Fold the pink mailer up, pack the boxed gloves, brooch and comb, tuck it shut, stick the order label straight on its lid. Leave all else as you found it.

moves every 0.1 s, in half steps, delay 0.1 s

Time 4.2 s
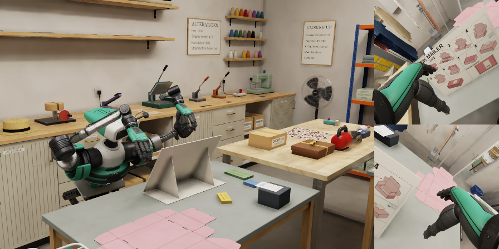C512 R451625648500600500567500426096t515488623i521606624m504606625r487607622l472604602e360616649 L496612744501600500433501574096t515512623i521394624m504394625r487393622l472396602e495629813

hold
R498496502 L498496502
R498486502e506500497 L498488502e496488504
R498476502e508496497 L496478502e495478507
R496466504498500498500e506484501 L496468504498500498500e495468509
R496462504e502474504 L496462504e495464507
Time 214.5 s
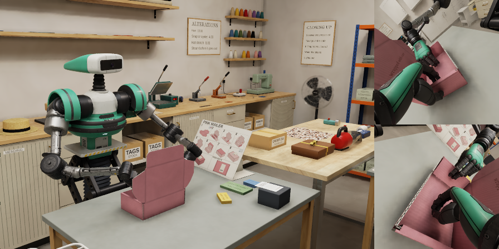C512 R454680636501600500571499570000t515541623i523553624m506555625r490541564l479539557e357634631 L484669664485598485569522569027t515475624i523433625m507433625r490459561l479460555e482626764

hold
Rr500500501 L502500500
Rl500500501
Lt500497499i500506499m500504499
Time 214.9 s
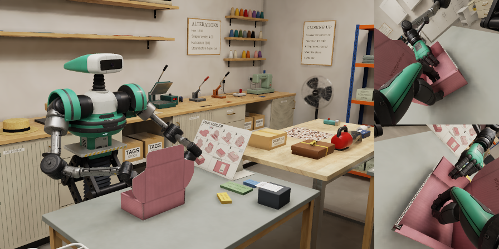C512 R454680636501600500572499570000t515541623i523553624m506556624r490541564l479539557e358633631 L484669664485598485569521569027t515475624i523433625m507433625r490459561l479460555e482626764

L502502500
hold
Lt500497500
L504502500t500495499i499506499m500504499r500500499l500500499
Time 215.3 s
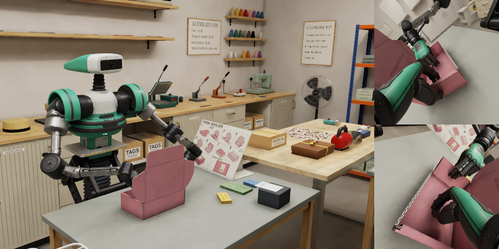C512 R454680636500600500572499570000t515541623i523553624m506556624r490541564l479539558e358633631 L483669664485598485569521569024t515473623i524435625m507434624r490459561l479460555e482626764

Rt500496501 L504504502t501494499i499507499
Rm500501501 Lt501493499i499508499m499505499r500499498l500500499
L504502502t501493499i499508498m499506499l500500499
Rt500498501m500500501 Lt501492499i499509498m500506499r500499498l500499498
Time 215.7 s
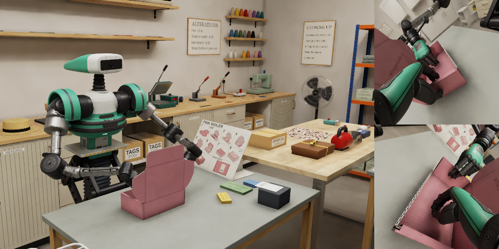C512 R454680636500600500572499570000t515541623i523553624m506556624r490541564l479539558e358633631 L484669665485598485569521569018t515470623i524438625m506437624r490458560l478460554e482626764

Rt500499501i500502501r500500499l500500499 Lt501491498i499509498m500506499
Lt501490497i499509497m500507498r500499498
Lt501490497l500500499
Rt500498501i501503501m500501500 Lt500492498i499507498m500504499
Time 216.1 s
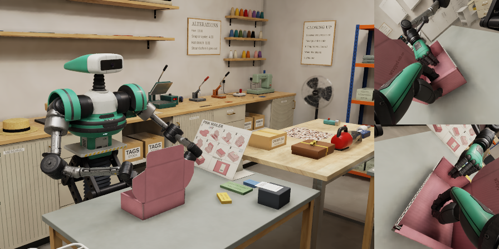C512 R454680636501600500571500570000t515541623i523553624m506555625r490541564l479539557e357633631 L484669665485598485569521569011t515467623i524442625m506441624r490457558l478459553e482626764

Rt500497501 L502500498498500502500t501486496i498510498m499507498
L502500500493500507500t501485495i498510497m499507497
L504500502489500511500t501482494i498512496m499509496
Rr500500501l500500501 L506502501487500513500t502481494m500509496
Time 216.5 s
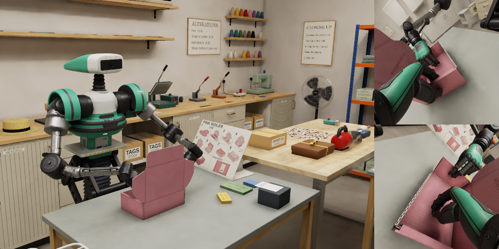C512 R454680636500600500572500570000t516541623i523553624m506556625r490541563l479539557e358633631 L484669665482597482569525568010t515467623i523443625m506442625r490457557l478459552e482626764

L506502501487500513500t502480493i498513495m500510495
L504502502487498513500t502480493m500511495
L504502502487498515500t502479492i497514494
L504502502485500515500t502478492i497514495m499512495r500500499
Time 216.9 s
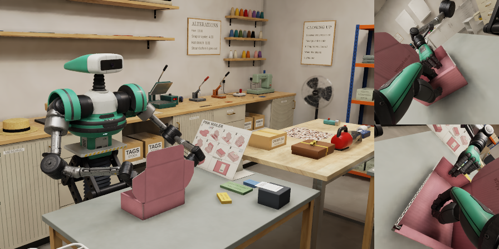C512 R454680636500600500572500570000t516541623i523553624m506556625r490541564l478539558e358633631 L485669665473592473565538566005t515464623i524445625m507444624r490457557l478459552e480628766

L504502500487500513500
Rt499496501 L502502500489500511500
L502502500493500507500
hold
